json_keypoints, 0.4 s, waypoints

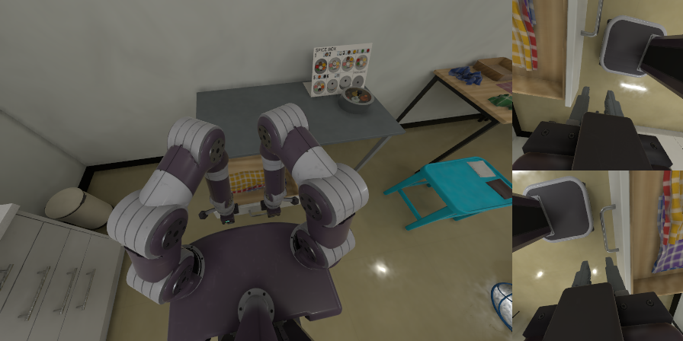R 245 -119 830, 2 0 -100, 100 1 2, 30. L 247 64 831, 0 1 -100, -100 -1 0, 30. Base. Head -10 58. Camera 2 -12 1588, 52 -9 -85, -17 -99 0
{"right": {"points": [243.0, -119.3, 950.0, 220.0, -119.1, 829.6, 269.7, -118.8, 830.4]}, "left": {"points": [247.6, 63.2, 951.4, 222.3, 63.7, 831.4, 272.6, 64.1, 831.4]}, "base": [0.0, 0.0, 0.000], "head": [-0.173, 1.012]}

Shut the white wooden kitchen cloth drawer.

{"right": {"points": [247.5, -121.0, 948.0, 223.9, -119.8, 827.7, 273.6, -119.5, 828.3]}, "left": {"points": [251.8, 62.7, 949.4, 226.2, 63.0, 829.5, 276.5, 63.4, 829.3]}, "base": [-14.7, 0.0, -0.002]}
